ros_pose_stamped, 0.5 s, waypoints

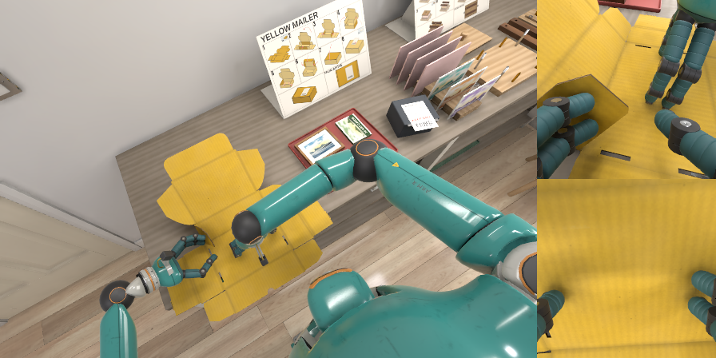R 404 77 820, 16 1 -99, 1 100 1, 101, tips 0 -59 146, 12 59 146, -12 58 147. L 437 210 866, 15 -87 -47, -98 -18 2, 46, tips 0 31 145, 12 -33 147, -12 -30 147. Base. Camera 158 70 1609, 45 -15 -88, -48 -87 -11
right_pose: {position: {x: 0.4038, y: 0.0768, z: 0.8200}, orientation: {x: 0.005, y: 0.997, z: 0.006, w: 0.081}}
right_gripper: {position: 0.1009}
right_thumb: {thumb_x: 0.0000, thumb_y: -0.0593, thumb_z: 0.1457}
right_index: {index_x: 0.0115, index_y: 0.0592, index_z: 0.1464}
right_middle: {middle_x: -0.0115, middle_y: 0.0582, middle_z: 0.1468}
left_pose: {position: {x: 0.4370, y: 0.2098, z: 0.8657}, orientation: {x: 0.662, y: -0.547, z: 0.389, w: 0.334}}
left_gripper: {position: 0.0462}
left_thumb: {thumb_x: 0.0000, thumb_y: 0.0314, thumb_z: 0.1454}
left_index: {index_x: 0.0115, index_y: -0.0333, index_z: 0.1471}
left_middle: {middle_x: -0.0115, middle_y: -0.0305, middle_z: 0.1468}
base: {forward: 0.0000, left: 0.0000, turn_left: 0.000}

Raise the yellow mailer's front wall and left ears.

right_pose: {position: {x: 0.4037, y: 0.0745, z: 0.8098}, orientation: {x: 0.005, y: 0.997, z: -0.015, w: 0.081}}
right_gripper: {position: 0.0981}
right_thumb: {thumb_x: 0.0000, thumb_y: -0.0595, thumb_z: 0.1457}
right_index: {index_x: 0.0115, index_y: 0.0531, index_z: 0.1490}
right_middle: {middle_x: -0.0115, middle_y: 0.0581, middle_z: 0.1469}
left_pose: {position: {x: 0.4443, y: 0.2024, z: 0.8631}, orientation: {x: 0.657, y: -0.553, z: 0.390, w: 0.331}}
left_gripper: {position: 0.0448}
left_thumb: {thumb_x: 0.0000, thumb_y: 0.0319, thumb_z: 0.1457}
left_index: {index_x: 0.0115, index_y: -0.0293, index_z: 0.1461}
left_middle: {middle_x: -0.0115, middle_y: -0.0306, middle_z: 0.1472}
base: {forward: 0.0000, left: -0.0001, turn_left: 0.000}
